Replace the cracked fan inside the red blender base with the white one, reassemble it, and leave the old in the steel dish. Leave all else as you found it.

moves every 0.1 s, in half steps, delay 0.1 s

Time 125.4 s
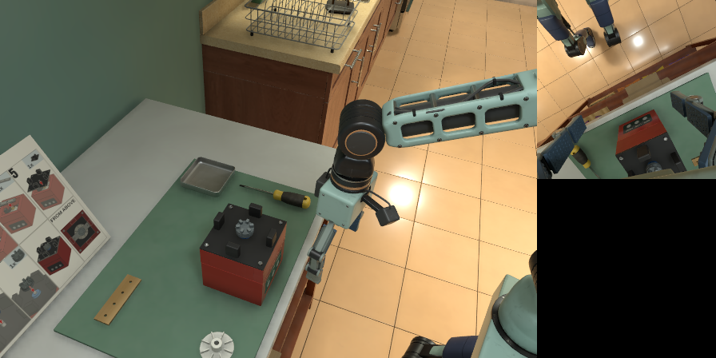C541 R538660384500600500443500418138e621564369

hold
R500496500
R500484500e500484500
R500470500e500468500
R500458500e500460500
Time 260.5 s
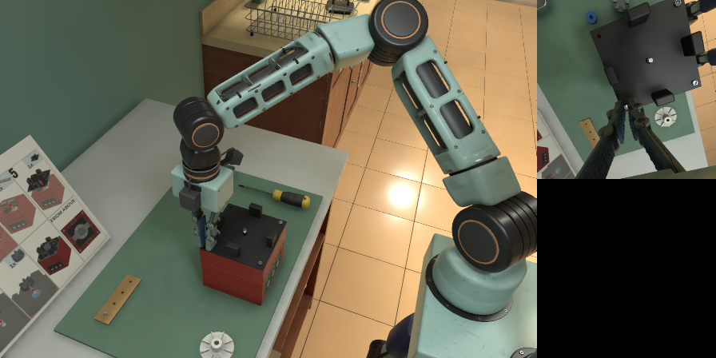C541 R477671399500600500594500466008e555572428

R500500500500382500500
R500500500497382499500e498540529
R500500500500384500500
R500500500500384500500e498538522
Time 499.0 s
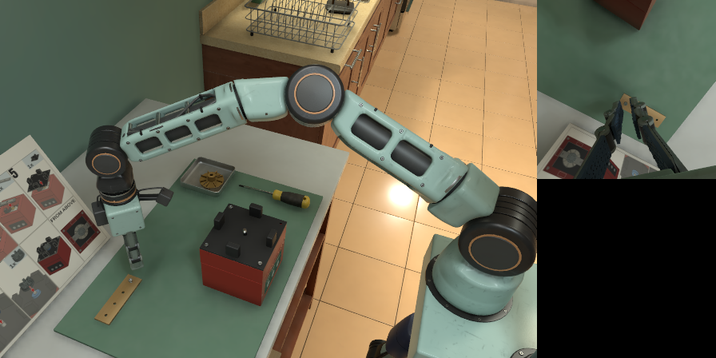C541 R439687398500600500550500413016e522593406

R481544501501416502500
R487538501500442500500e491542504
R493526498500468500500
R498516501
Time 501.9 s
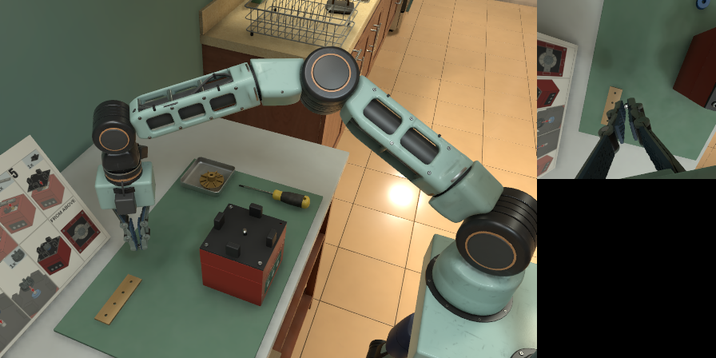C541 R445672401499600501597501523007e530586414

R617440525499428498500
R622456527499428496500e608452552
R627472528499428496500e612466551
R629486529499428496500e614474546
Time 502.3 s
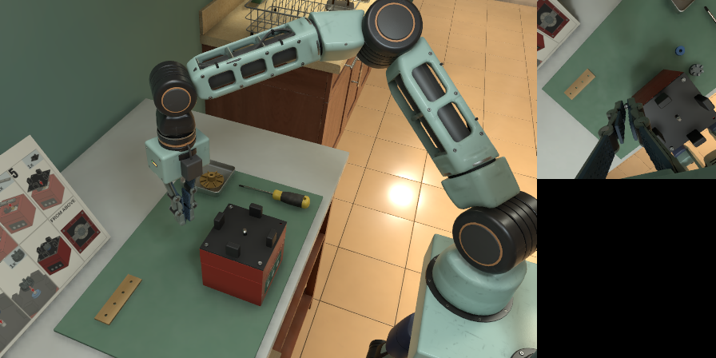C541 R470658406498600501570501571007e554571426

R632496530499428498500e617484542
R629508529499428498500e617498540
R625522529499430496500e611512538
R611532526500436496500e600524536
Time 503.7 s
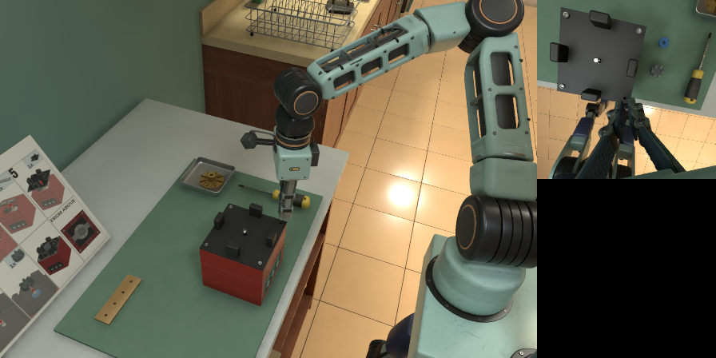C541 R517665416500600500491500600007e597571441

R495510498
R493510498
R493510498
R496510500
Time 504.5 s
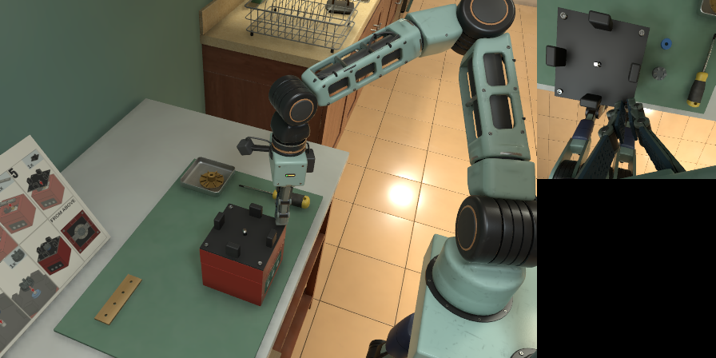C541 R516669415500600500491500600007e595572441

R500506500
R500508500
R500508500
R502506499
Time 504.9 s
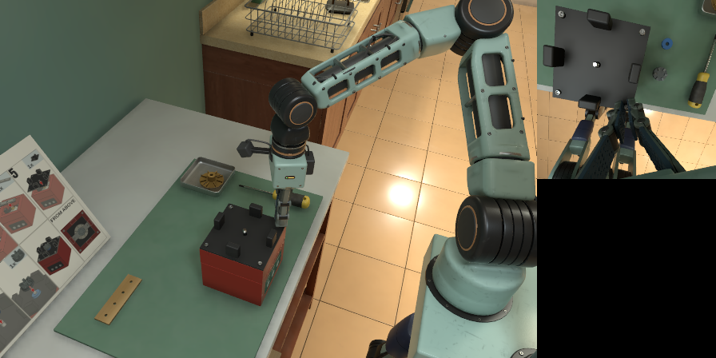C541 R516670415500600500491500600008e594572442

R500500500
hold
hold
hold
hold
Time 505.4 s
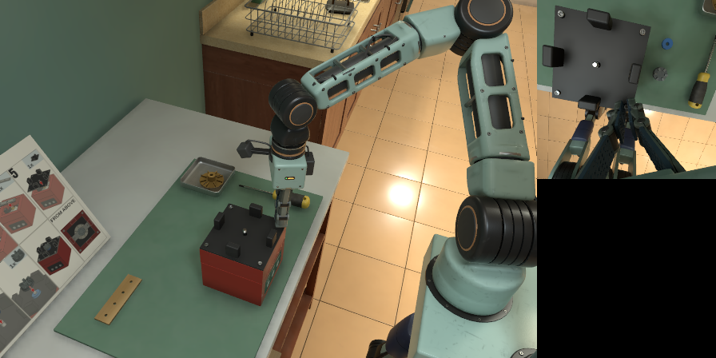C541 R515671415500600500491500600007e594572442

hold
R500500500500550500500
R500500500500600500500
R500500500500616500500
R500500500499616498500
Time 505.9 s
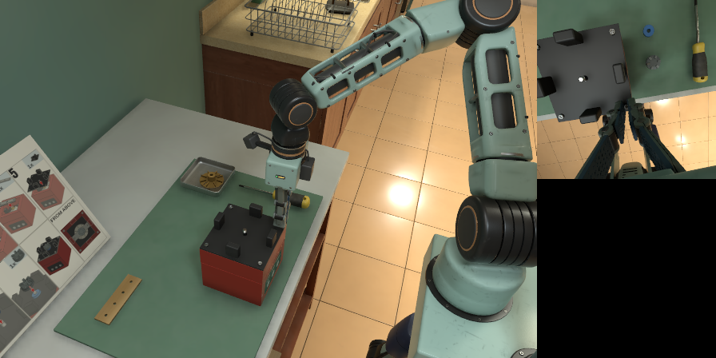C541 R516671415500600500539500592007e593567438

R500502500499616498500e484454453
R500502500502616499500
R500502500502616499500
R500502500499616498500e482462447
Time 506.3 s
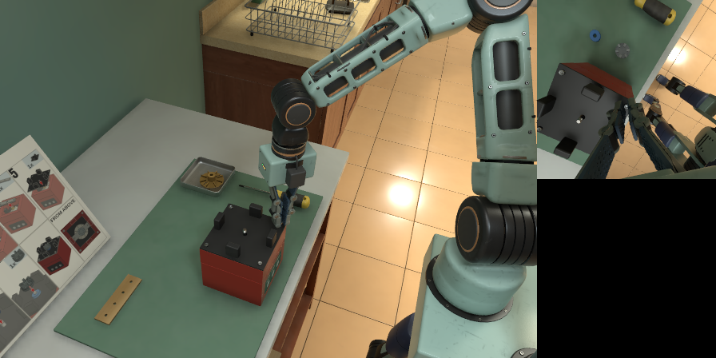C541 R516671415500600500596500528007e590557427

R500502500499618498500
R500502500502616499500e478470449
R499502498502616499500
R500502500500616500500
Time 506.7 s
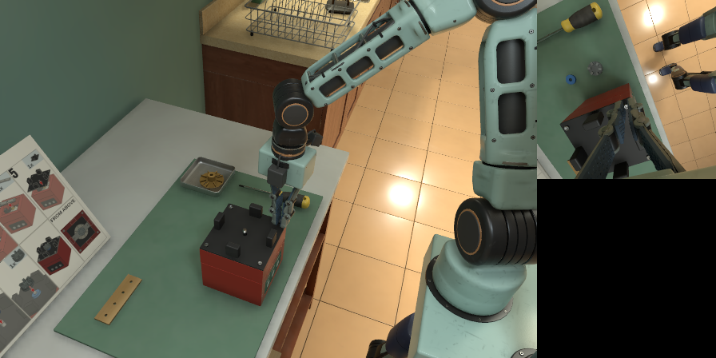C541 R516671415500600500583500444007e586549415

R500502500500616500500
R500502500499618498500
R500502500499618498500e484490470
R500502500500616500500
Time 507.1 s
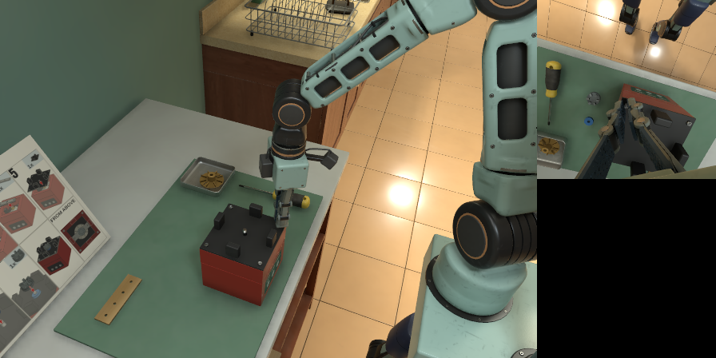C541 R516671415500600500518500402007e582544405

R500500500500616500500
R500500500500616500500
R500500500500616500500
R500500500500618500500e489496483
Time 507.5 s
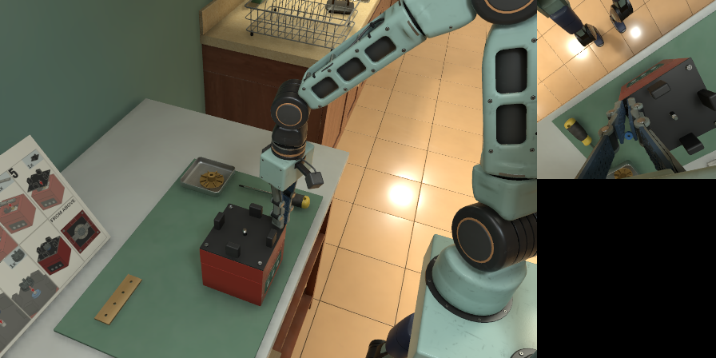C541 R516671415500600500427500431007e579542398

R500500500500616500500
R500500500500618500500
R500500500500618500500
R500500500500616500500
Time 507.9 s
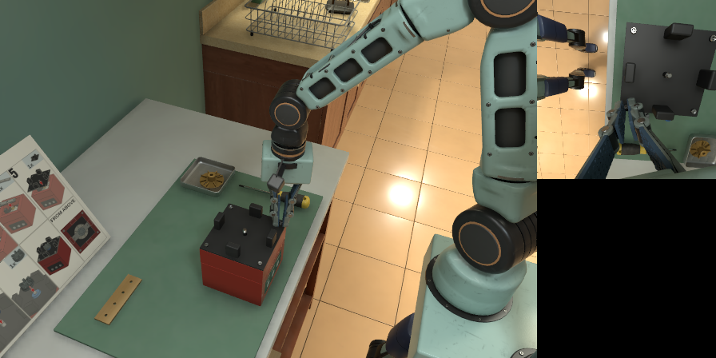C541 R516671415500600500401500513007e577541394

R500500500500618500500
R500500500500616500500e496500491
R500498500500616500500
R500498500500610500500
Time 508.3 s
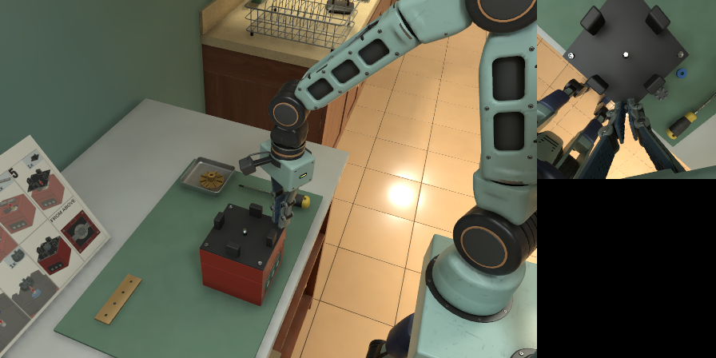C541 R516671415500600500447500585007e575541390

R500498500500568500500
R500498500500524500500
R500498500500504500500
hold
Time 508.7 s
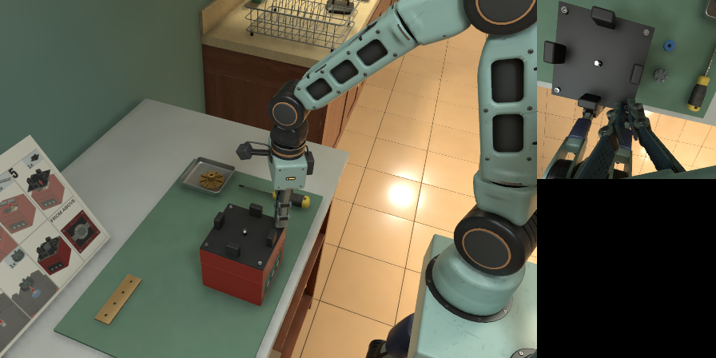C541 R516671415500600500487500599007e574541389

R500498500500490500510
R500500500500450500508
R500500500500406500500
R500502500500386500500
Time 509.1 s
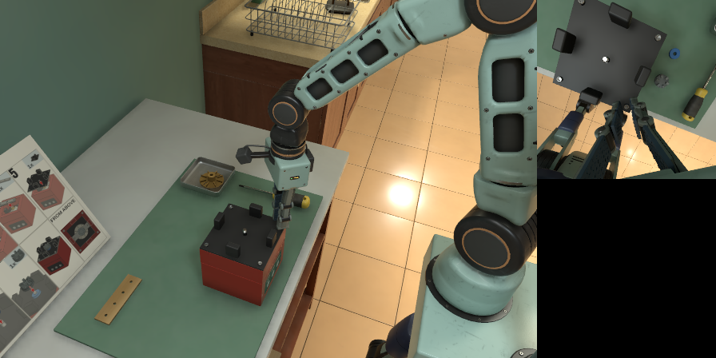C541 R516671415500600500462500592016e574541389

R500502500500382500500
R502502499500384500500e511502522
R502500499500384500500
R501500502500382500500
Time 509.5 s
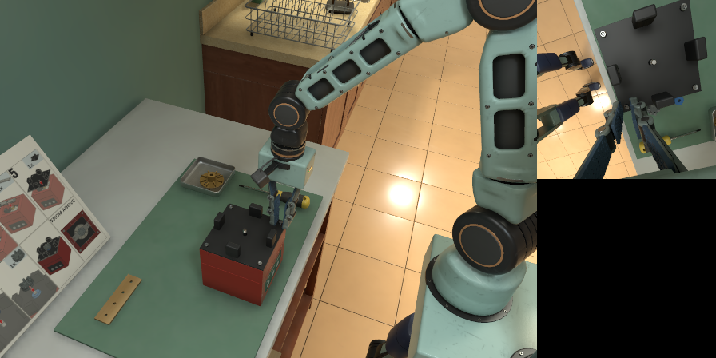C541 R516671415500600500404500529016e576541392

R500500500500382500500
R498500501500384500500
R500500500500384500500e512506525
R500500500500382500500
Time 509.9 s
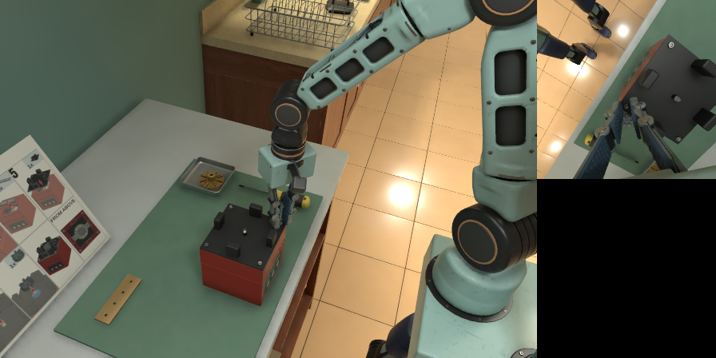C541 R515671415500600500417500444016e578542396

R500500500500384500500
R500500500500382500500
R500500500500382500500e516510535
R500500500500384500500
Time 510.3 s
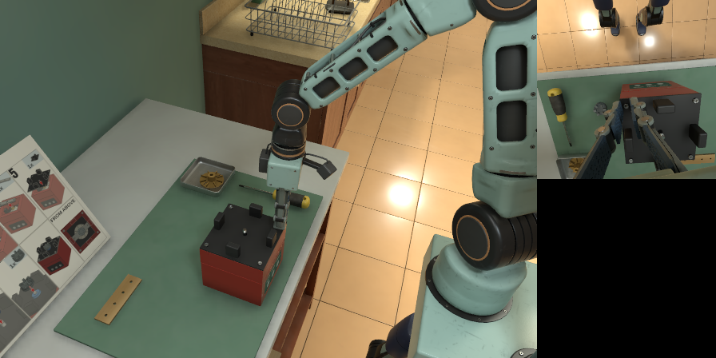C541 R516671415500600500492500400016e580543402

R500500500500384500500
R500500500500384500500e519520544
R500500500500384500500
R500500500500384500500
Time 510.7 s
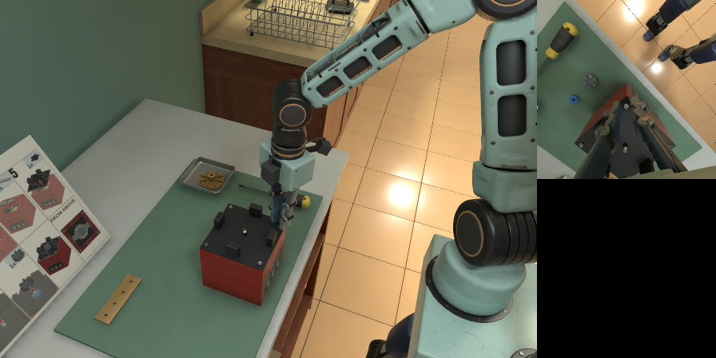C541 R515671415500600500564500424016e584546410

R500500500500382500500e518530553
R500502500500384500500
R500502500500384500500
R500500500501382502500e520542557
